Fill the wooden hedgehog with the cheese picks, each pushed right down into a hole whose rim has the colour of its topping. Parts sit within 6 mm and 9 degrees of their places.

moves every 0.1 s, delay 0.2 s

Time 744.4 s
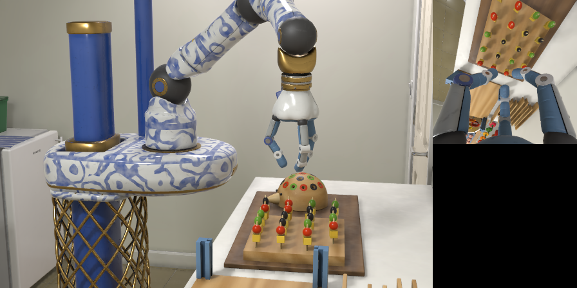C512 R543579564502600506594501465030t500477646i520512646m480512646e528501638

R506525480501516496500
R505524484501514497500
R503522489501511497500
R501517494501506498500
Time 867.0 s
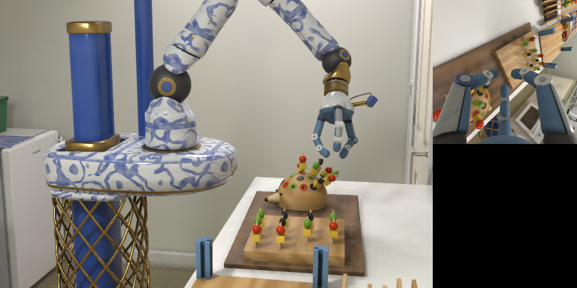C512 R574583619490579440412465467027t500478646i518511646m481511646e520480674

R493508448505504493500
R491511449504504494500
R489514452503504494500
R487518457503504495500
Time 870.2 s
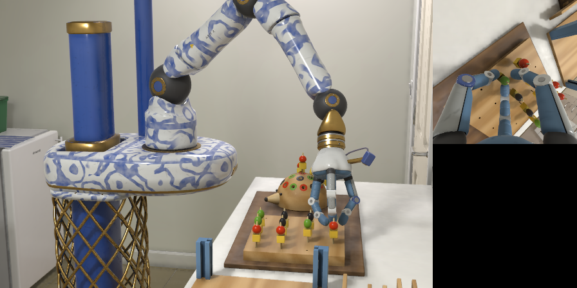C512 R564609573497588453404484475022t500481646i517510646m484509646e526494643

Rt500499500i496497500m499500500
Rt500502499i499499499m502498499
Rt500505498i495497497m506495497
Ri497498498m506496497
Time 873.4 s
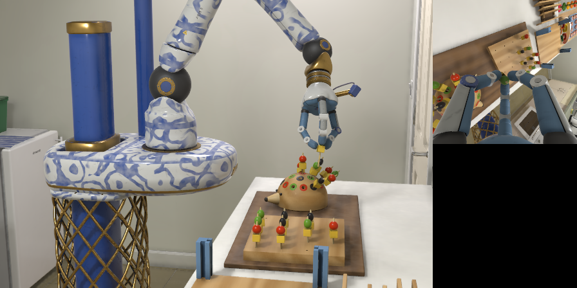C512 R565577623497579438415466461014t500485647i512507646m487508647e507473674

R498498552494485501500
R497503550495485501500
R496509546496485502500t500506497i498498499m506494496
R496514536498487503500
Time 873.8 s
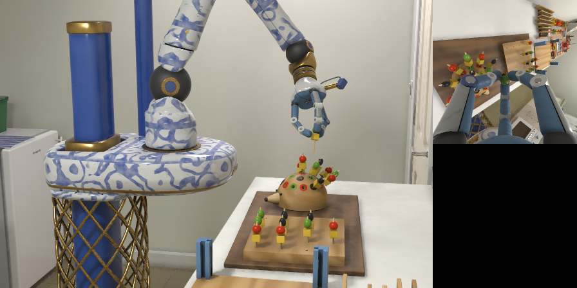C512 R565575649512571431427459446014t500485647i512507646m487508647e502471684

R496518522500492504500
R496520510500495504500
R497520501500498504500
R497518496500499503500
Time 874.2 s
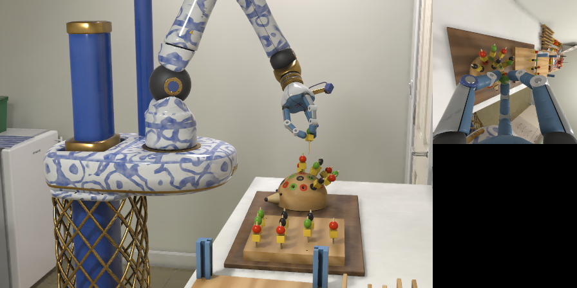C512 R563582663520570431439454436014t500485646i512507646m487508646e506473688

R498515495501500502500
R498510496
R499506497
R499503498
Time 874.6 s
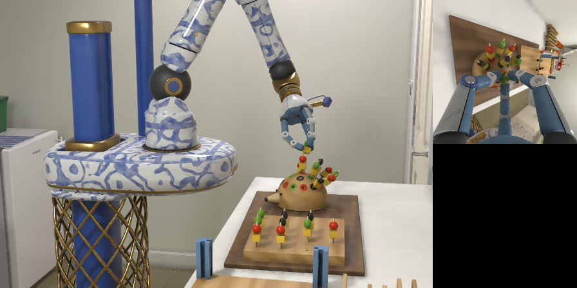C512 R562589662518570431442451435014t500485646i512507646m487508646e511475689

hold
hold
hold
R500500499500500501500
R500502498499501503500
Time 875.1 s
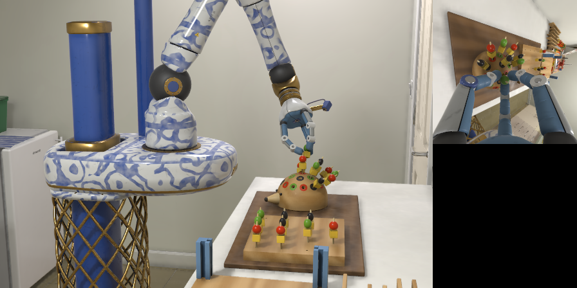C512 R562591661518571431441452435014t500485646i512507646m487508646e512475689

R500504498499501503500
R500504498500501502500
R500504498
R500504498
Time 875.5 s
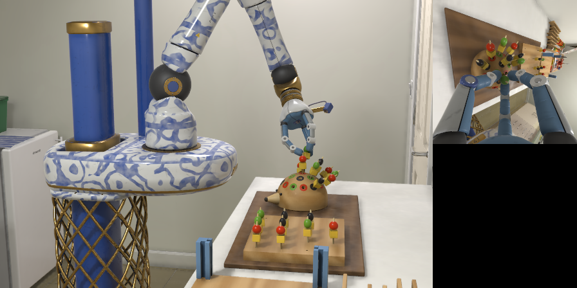C512 R562592660515570431442449436014t500485646i512507646m487508646e514476689

R499504498
R499504497
R499505497
R499505498
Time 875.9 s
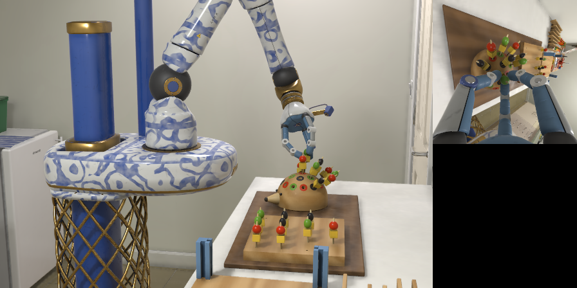C512 R561594660514571431442449436014t500485646i512507646m487508646e515477689

R499505498
R499505497
R499505497
R499504497
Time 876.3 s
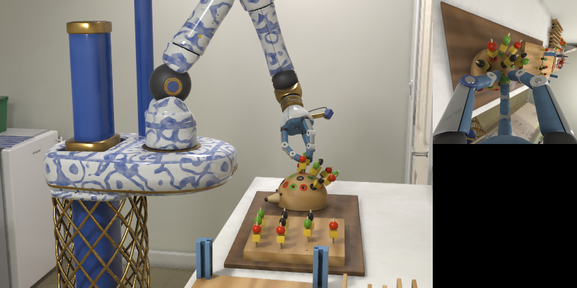C512 R561596659514571431442449436014t500485646i513507646m487508646e517478689

R499503498
R499503498
hold
R500500500
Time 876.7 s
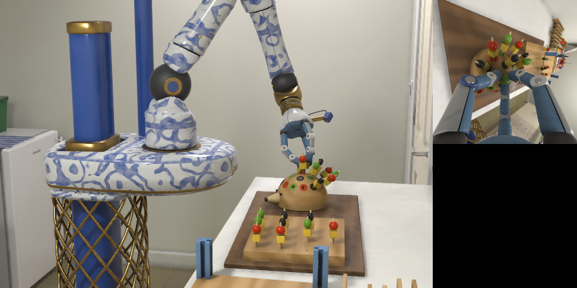C512 R561597658514571431442449436014t500485646i513507646m487508646e518479689

hold
R500500499
Ri498499499m505494497
hold
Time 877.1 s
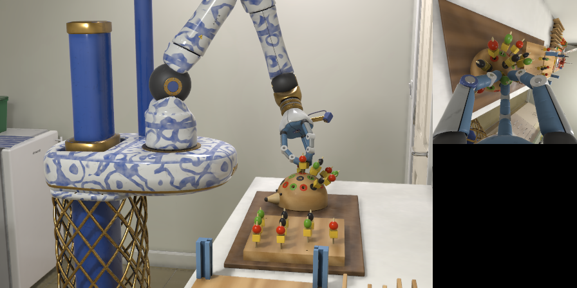C512 R561597658514571431442449436013t500485646i513507646m487508646e518479689

hold
hold
hold
hold
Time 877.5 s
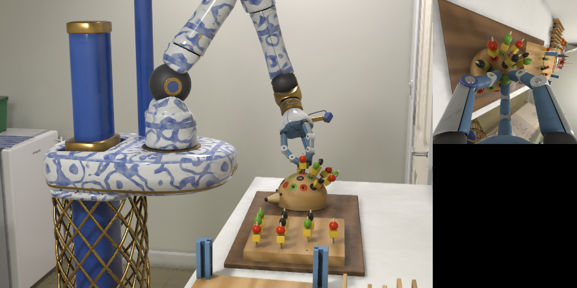C512 R561597658514571431442449436014t500485646i513507646m487508646e518479689

hold
hold
hold
hold
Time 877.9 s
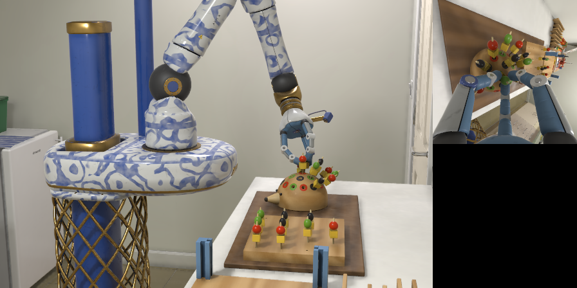C512 R561597658514571431442449436014t500485646i513507646m487508646e518479689

hold
hold
Rt500504498m504495498
Rt500502499i499500500m501498499
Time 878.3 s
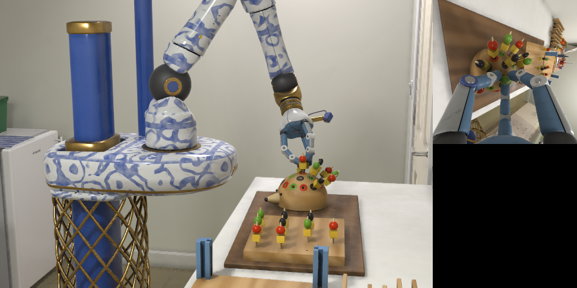C512 R561597658514571431442449436014t500485646i513507646m487508646e518479689

Rt500499500i501500500m499500500
Rt500499500i501501500m499501500
Rt500498500i502501500m499501500
Rt500498500i503501500m498501500
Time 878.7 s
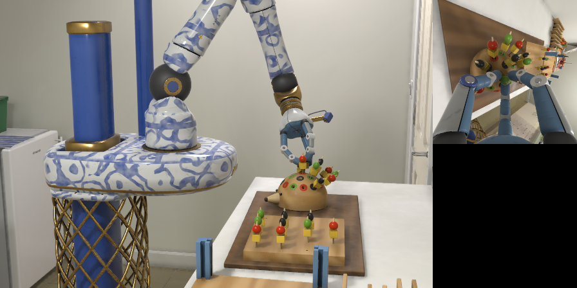C512 R561597658514571431442449436016t500484646i513508646m486509646e518479689

Rt500497500i503501500m497501500
Rt500497500i502501500
R500499500t500498500
R500495503i501501500
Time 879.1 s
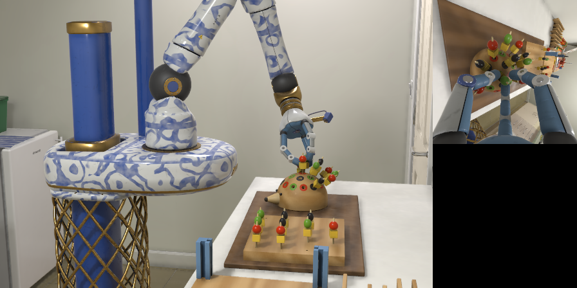C512 R561597658514571431442449436021t500481646i516509646m484510646e518479689

R500491506i502501500m499500500
R500487507500499499500t500499500
R500485507500498499500i501501501
R501485502500498498500
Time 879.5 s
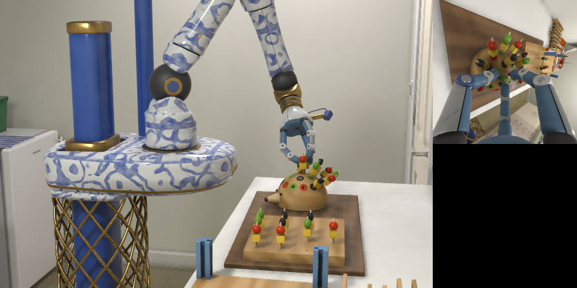C512 R561595659515571431442449436024t500480646i517510646m483510646e515477689

R503487495501499497500
R504486483502500497500
R505485471502500496500
R503486459503499496500
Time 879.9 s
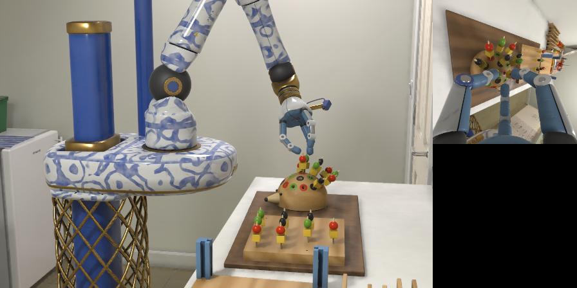C512 R562588659519571432442452434026t500479646i518511647m482510646e508473687

R501489453505497496500
R498492449508496496500
R495495448509494496500
R491498449510492496500
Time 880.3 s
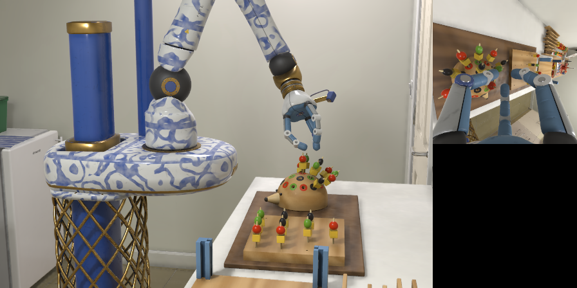C512 R563583641525574437441460430026t500479646i518511647m482510646e499469679

R488500449511491497500
R485502449511489498500
R484504450511488499500e502502484
R481506453510487502500e513505484
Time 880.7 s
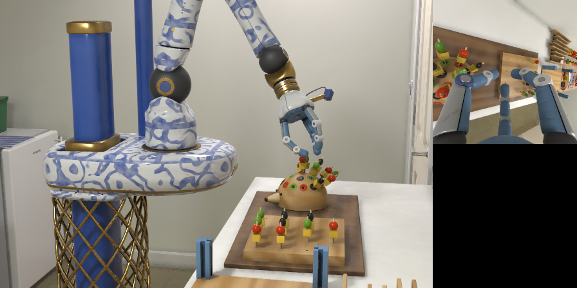C512 R560582621534580451447473419026t500479646i518511647m482510646e492468673

R479507453508486504500
R477511455507486506500
R476514458506487507500
R476517462504489508500
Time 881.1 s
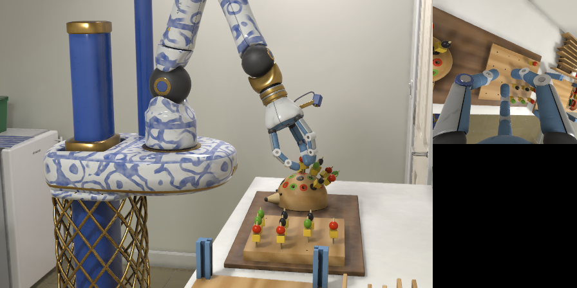C512 R549586597539588472468485407026t500479646i518511647m482510646e499471661

R478520467503491509500
R484519477502494508500
R492516488501496506500
R497511495
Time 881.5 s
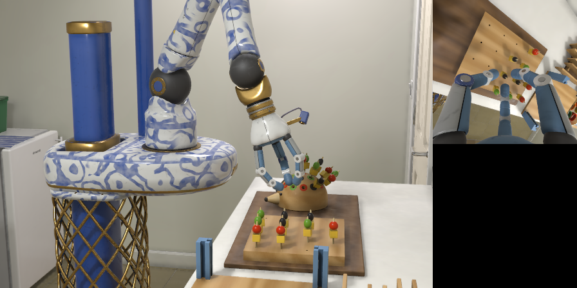C512 R540593583533593484484489402026t500479646i518511647m482510646e506477651

R500508498500499501500
R501506499
R501504499
hold
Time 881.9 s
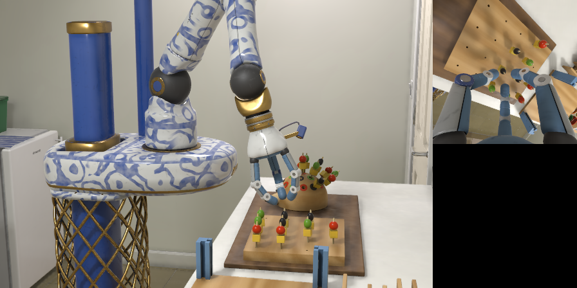C512 R537599579528595486488489401026t500479646i518511647m482510646e510481646

hold
hold
R501503500t500498501i502501500m498501501
R502508499
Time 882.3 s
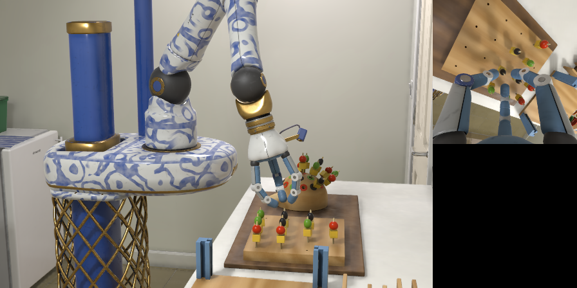C512 R537600579528595486489489401026t500479646i518511647m482510646e511482645

R502514498m498501500
R503518498t500499500
R502516499
R501512499
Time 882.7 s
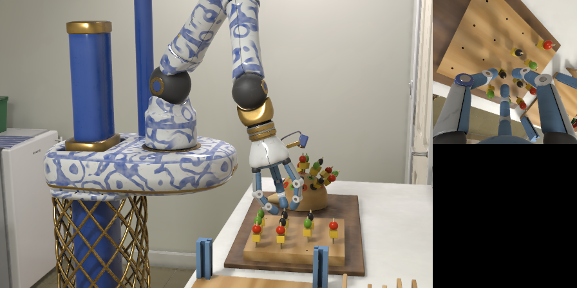C512 R538604579528595486488489401029t500477647i520512647m481511647e512484643

R501507500
R501503499
hold
hold
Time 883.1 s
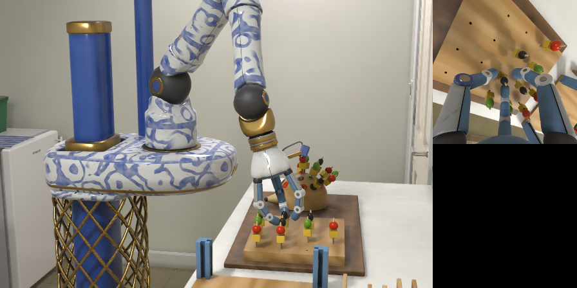C512 R539609578528595486488489401030t500477647i520512647m480512646e514487640

hold
Rt500505500i495497500m504498500
hold
Rt500506500i495497500m504497500
Rt500505500i495497500m504497500
Rt500505500i495497500m504497500
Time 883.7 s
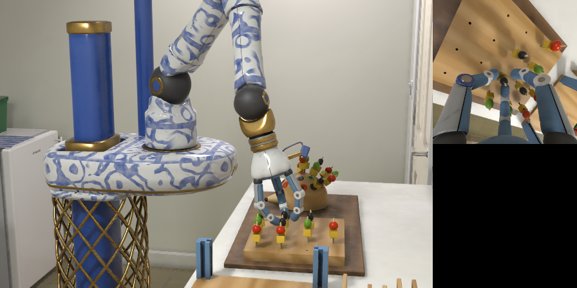C512 R539609578528595486488489401024t500480647i517510647m482510647e514487640

Ri495497500m502499500
Rt500500499i495497499m500500499
hold
Rt500505498i496497497m506496497
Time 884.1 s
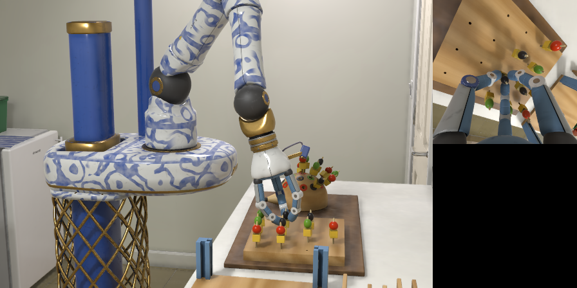C512 R539609578528595486488489401015t500485647i512507647m485509647e514487640

Rt500507498
R500498500m507496498
R500493500
R500486500i496498498
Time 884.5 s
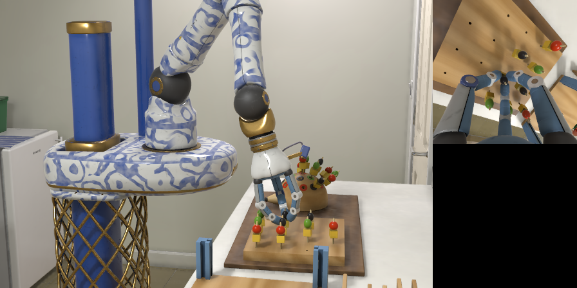C512 R539609578528595486489489401013t500485647i510506646m486509646e514487640

R500480500m505495497
R500481500
R500486500
R500492500
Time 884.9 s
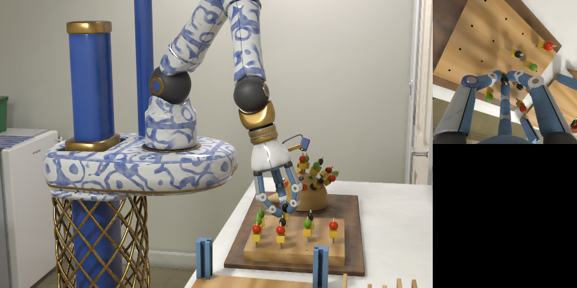C512 R539604578528595486489489401012t500486647i510506646m486509647e512484643

hold
hold
hold
R500495500i495497498m505494497
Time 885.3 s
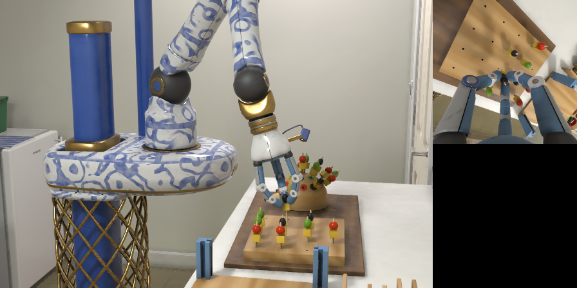C512 R539600578528595486488489401012t500486647i510506646m486509647e511483645

R500491501500500499500
R501488504501500498500m506494497
R501487508502500497500i496498498
R504484518505498495500
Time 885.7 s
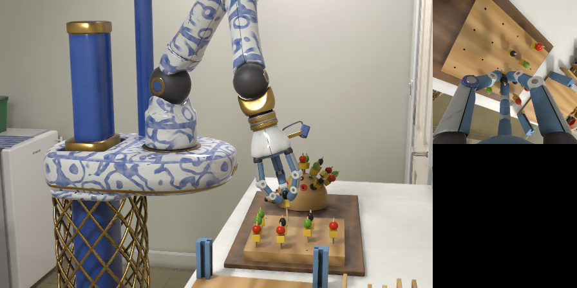C512 R539596579529595487488490401012t500485647i509506646m486508647e510481647

R506481528508497494500
R508482537510496495500t500506497
R510485544512494495500t500507497i495497497m507494496
R512488548514492495500
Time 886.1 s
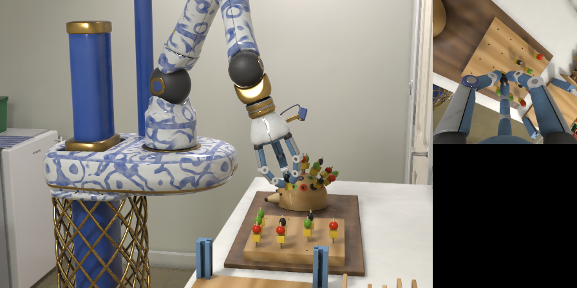C512 R541590588536593495491498400012t500485647i509506646m486508647e505477650

R512490549515492496500
R512493549514492498500
R513496550514491499500
R512500547513490501500
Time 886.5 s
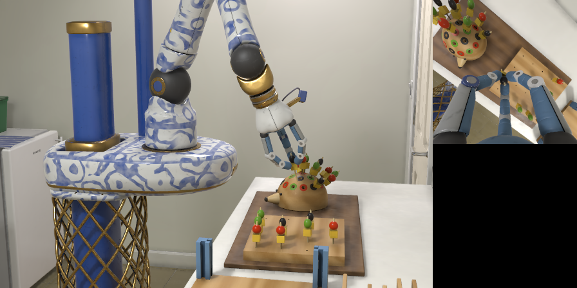C512 R547585609541589517501518402012t500486647i509506646m486508647e500473655

R511505541511491502500
R508509530507494502500
R504510517504497502500
R502509509
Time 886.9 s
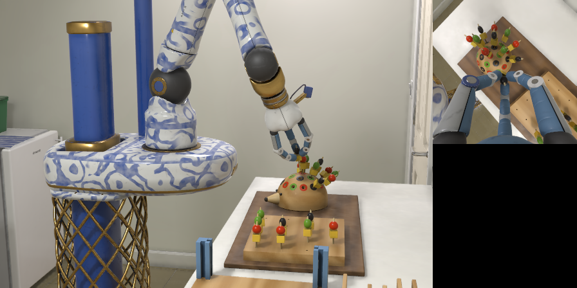C512 R552585629537586537514534407012t500486647i509506646m486508647e502473657

R502509505501499500500
R501507503
R501504502i496497498
hold
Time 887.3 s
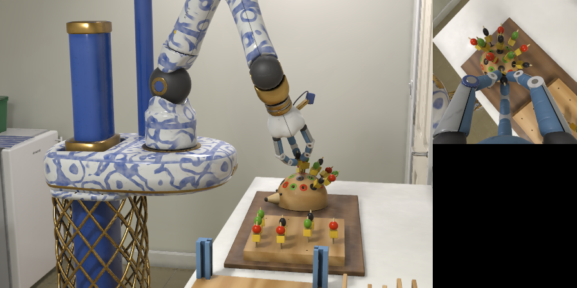C512 R553590633535585540515537408012t500486647i509506646m486508647e505475657

R500500500
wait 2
R500500500
R500502500499500501500
R501504501498499502500
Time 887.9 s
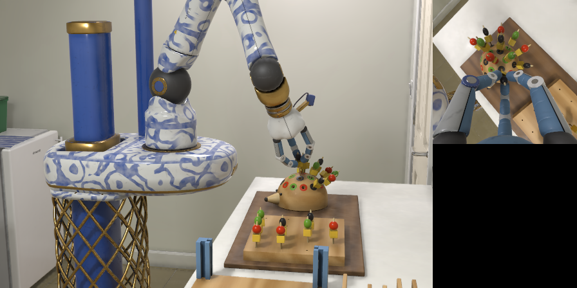C512 R553590633535585540515537408012t500486647i509506646m486508647e506475656

R501504502
R501504502
R500504502
R501504502
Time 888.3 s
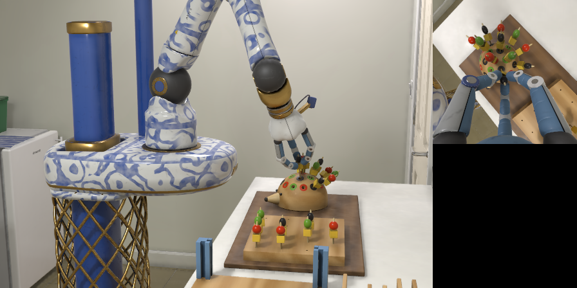C512 R553592634533586538515535408012t500486647i509506646m486508647e507476656

R501504502
R500504502t499507497i497498498
R500505502
R501505503
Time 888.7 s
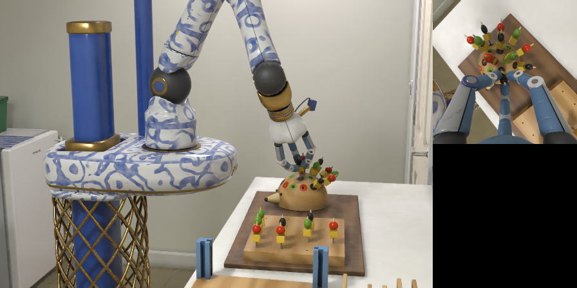C512 R554594635533586538515535408012t500486647i510506646m486508647e508476656

R501505502
R501504502
R501504502
R501504502
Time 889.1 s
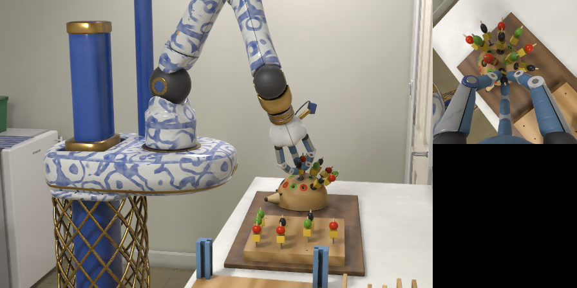C512 R554596635533586538515535408012t500486647i510506646m486508647e509477656

R500504502
R500503501
R500500500
R501499500
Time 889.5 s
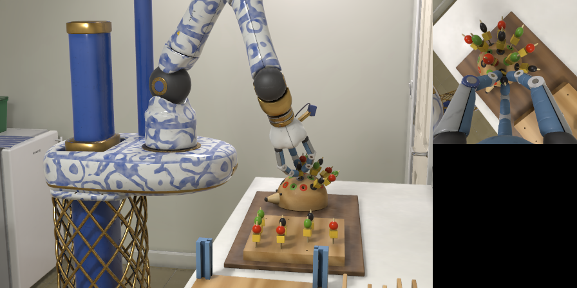C512 R554597636533586538515535408012t500486647i510506646m486509647e509477655

hold
hold
hold
hold
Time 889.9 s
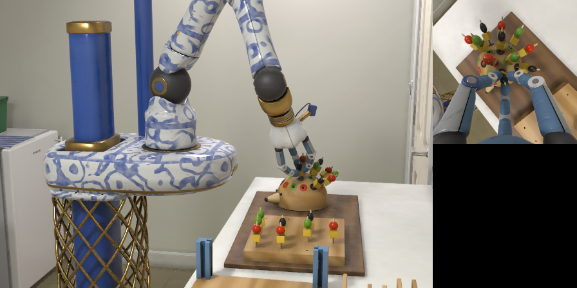C512 R554597636533586538515535408012t500486647i510506646m486508647e509477655

hold
hold
hold
hold
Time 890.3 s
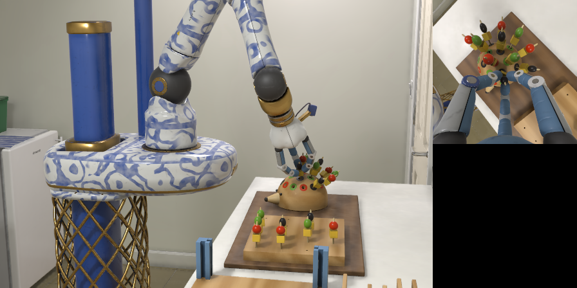C512 R554597636533586538515535408012t500486647i510506646m486509647e509477655

hold
hold
hold
hold
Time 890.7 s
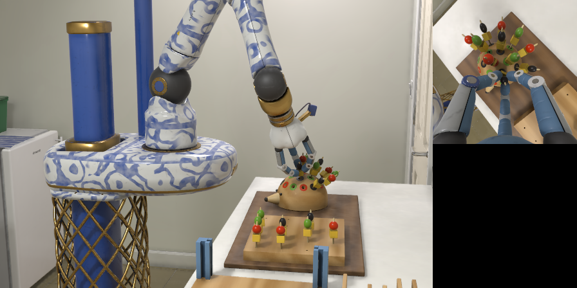C512 R554597636533586538515535408012t500486647i510506646m486509647e509477655

hold
hold
hold
hold
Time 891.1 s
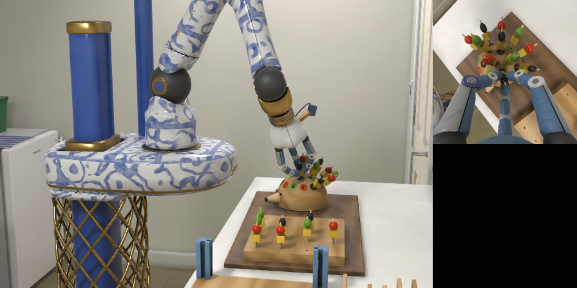C512 R554597636533586538515535408012t500486647i510506646m486509647e509477655

hold
hold
hold
hold
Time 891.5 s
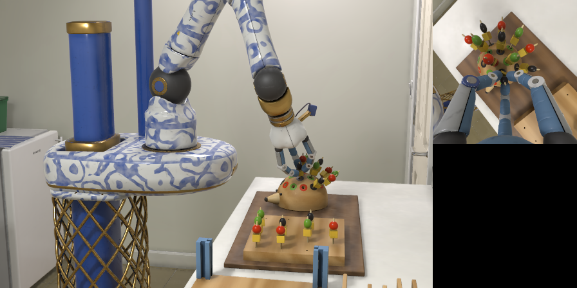C512 R554597636533586538515535408012t500486647i510506646m486509647e509477655

hold
hold
Ri496499499m507493496
hold
